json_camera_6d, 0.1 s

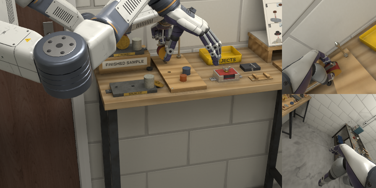R 124 -91 1076, 2 89 46, 100 3 -9, 96, tips 15 -12 123, 21 106 124, 4 106 125, -13 107 122, -28 104 102. L 101 -200 1826, 2 89 45, 21 44 -87, 28, tips 15 -25 124, 23 -68 125, 6 -68 125, -10 -41 57, -21 -41 52. Base. Camera 757, -2 -89 -46
{"right": {"position": [0.124, -0.091, 1.076], "rotation": [0.089, -0.458, 0.884, 0.996, 0.026, -0.086], "gripper": 0.096, "thumb": [0.015, -0.012, 0.123], "index": [0.021, 0.106, 0.124], "middle": [0.004, 0.106, 0.125], "ring": [-0.013, 0.107, 0.122], "little": [-0.028, 0.104, 0.102]}, "left": {"position": [0.101, -0.200, 1.826], "rotation": [0.977, -0.114, 0.180, 0.212, 0.436, -0.875], "gripper": 0.028, "thumb": [0.015, -0.025, 0.124], "index": [0.023, -0.068, 0.125], "middle": [0.006, -0.068, 0.125], "ring": [-0.010, -0.041, 0.057], "little": [-0.021, -0.041, 0.052]}, "base": [0.000, 0.000, 0.000]}

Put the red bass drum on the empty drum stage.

{"right": {"position": [0.123, -0.091, 1.076], "rotation": [0.089, -0.459, 0.884, 0.996, 0.026, -0.086], "gripper": 0.096, "thumb": [0.015, -0.012, 0.123], "index": [0.021, 0.106, 0.124], "middle": [0.004, 0.106, 0.125], "ring": [-0.013, 0.107, 0.122], "little": [-0.028, 0.104, 0.102]}, "left": {"position": [0.077, -0.196, 1.785], "rotation": [0.977, -0.114, 0.179, 0.211, 0.436, -0.875], "gripper": 0.013, "thumb": [0.018, -0.060, 0.111], "index": [0.021, -0.050, 0.120], "middle": [0.005, -0.052, 0.119], "ring": [-0.011, -0.042, 0.057], "little": [-0.021, -0.041, 0.052]}, "base": [0.000, 0.000, 0.000]}
